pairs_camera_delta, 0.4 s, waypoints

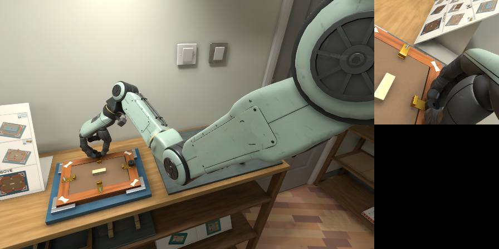R -338 106 788, -5 85 52, -98 6 -19, 14, tips 20 38 148, 31 72 149, 8 70 149, -13 49 76. Base. Camera 588, 5 -85 -52

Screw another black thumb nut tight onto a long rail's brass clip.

position x=-1 y=+0 z=-1 rotation rx=-1.4 ry=+25.9 rz=+16.1 grip=-14 thumb thumb_x=+2 thumb_y=+24 thumb_z=-8 index index_x=-2 index_y=-14 index_z=-5 middle middle_x=-1 middle_y=-13 middle_z=-6 ring ring_x=+0 ring_y=+1 ring_z=-5 | base forward=+0 left=+0 turn_left=+0.0
